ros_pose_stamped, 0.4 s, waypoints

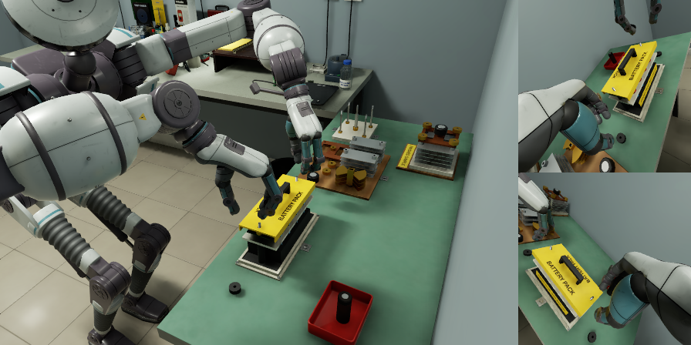R 712 -130 180, 2 -1 -100, 94 34 1, 37, tips 21 29 154, 34 87 155, 9 87 155. L 711 171 112, 0 0 -100, -78 62 0, 31, tips 21 -32 153, 34 -84 155, 9 -84 154. Base. Camera 1040 -680 674, -40 74 -54, 89 45 -5
right_pose: {position: {x: 0.7121, y: -0.1299, z: 0.1799}, orientation: {x: 0.575, y: 0.818, z: 0.002, w: 0.008}}
right_gripper: {position: 0.0372}
right_thumb: {thumb_x: 0.0213, thumb_y: 0.0291, thumb_z: 0.1536}
right_index: {index_x: 0.0336, index_y: 0.0868, index_z: 0.1547}
right_middle: {middle_x: 0.0093, middle_y: 0.0867, middle_z: 0.1549}
left_pose: {position: {x: 0.7109, y: 0.1707, z: 0.1122}, orientation: {x: -0.436, y: 0.900, z: 0.000, w: 0.002}}
left_gripper: {position: 0.0312}
left_thumb: {thumb_x: 0.0212, thumb_y: -0.0321, thumb_z: 0.1532}
left_index: {index_x: 0.0338, index_y: -0.0839, index_z: 0.1546}
left_middle: {middle_x: 0.0087, middle_y: -0.0836, middle_z: 0.1544}
base: {forward: 0.0000, left: 0.0000, turn_left: 0.000}

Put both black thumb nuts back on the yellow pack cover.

right_pose: {position: {x: 0.7022, y: -0.1958, z: 0.1547}, orientation: {x: 0.464, y: 0.886, z: 0.000, w: -0.002}}
right_gripper: {position: 0.0373}
right_thumb: {thumb_x: 0.0214, thumb_y: 0.0291, thumb_z: 0.1536}
right_index: {index_x: 0.0336, index_y: 0.0869, index_z: 0.1547}
right_middle: {middle_x: 0.0093, middle_y: 0.0868, middle_z: 0.1548}
left_pose: {position: {x: 0.7112, y: 0.1703, z: 0.1127}, orientation: {x: -0.436, y: 0.900, z: 0.000, w: 0.003}}
left_gripper: {position: 0.0325}
left_thumb: {thumb_x: 0.0212, thumb_y: -0.0320, thumb_z: 0.1532}
left_index: {index_x: 0.0338, index_y: -0.0845, index_z: 0.1548}
left_middle: {middle_x: 0.0088, middle_y: -0.0838, middle_z: 0.1543}
base: {forward: -0.0002, left: 0.0001, turn_left: 0.000}
